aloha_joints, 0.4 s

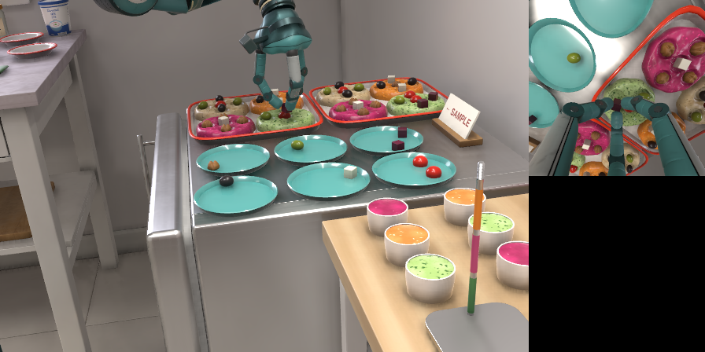R joints -43 45 53 -40 -106 -82, 496 301 912, 0 0 -100, -45 89 0, 14, tips 0 -15 152, 14 8 153, -13 7 153. Torso joints 727. Base. Camera 601 -752 1235, -14 90 -41, 99 11 -8
[-0.759, 0.779, 0.924, -0.699, -1.855, -1.435, 0.09, 0.000, -0.015, 0.152, 0.014, 0.008, 0.153, -0.013, 0.007, 0.153, 0.727, 0.000, 0.000, 0.000]

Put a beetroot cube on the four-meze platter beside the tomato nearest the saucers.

[-0.759, 0.784, 0.835, -0.684, -1.796, -1.374, 0.00, 0.000, -0.012, 0.151, 0.009, 0.005, 0.150, -0.008, 0.005, 0.150, 0.727, 0.000, 0.000, 0.000]
